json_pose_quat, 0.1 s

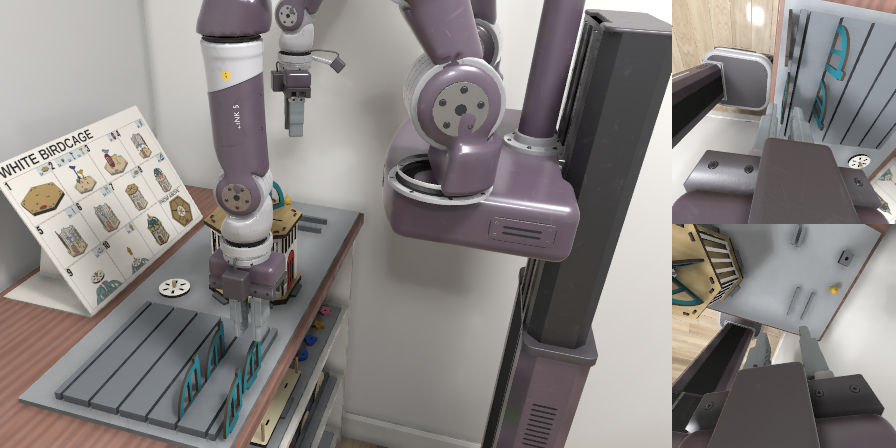R 397 -214 270, 1 0 -100, 50 -87 1, 39. L 298 253 118, -1 -1 -100, 100 -4 -1, 20. Base. Camera 29 847 625, 22 -86 -46, -96 -27 4
{"right": {"position": [0.397, -0.214, 0.270], "rotation": [0.002, 0.966, 0.257, 0.004], "gripper": 0.039}, "left": {"position": [0.298, 0.253, 0.118], "rotation": [0.001, -0.722, -0.692, 0.006], "gripper": 0.020}, "base": [0.000, 0.000, 0.000]}

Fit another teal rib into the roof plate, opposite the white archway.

{"right": {"position": [0.396, -0.215, 0.270]}, "left": {"position": [0.298, 0.253, 0.113], "rotation": [0.003, -0.722, -0.692, 0.004]}}
